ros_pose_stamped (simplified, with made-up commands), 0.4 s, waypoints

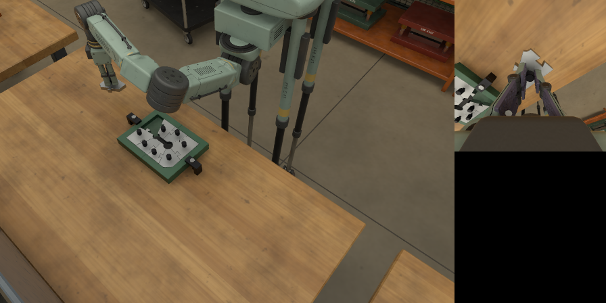R 484 -363 103, 1 0 -100, -73 -68 0, 14. Base. Camera 1048 508 963, -49 -34 -80, -56 83 0
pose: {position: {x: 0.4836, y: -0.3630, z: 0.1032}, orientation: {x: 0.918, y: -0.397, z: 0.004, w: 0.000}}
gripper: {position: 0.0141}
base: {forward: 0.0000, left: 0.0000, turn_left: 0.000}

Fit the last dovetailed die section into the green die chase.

pose: {position: {x: 0.5021, y: -0.2657, z: 0.1032}, orientation: {x: 0.998, y: -0.055, z: -0.002, w: 0.000}}
gripper: {position: 0.0014}
base: {forward: -0.0003, left: 0.0002, turn_left: 0.000}
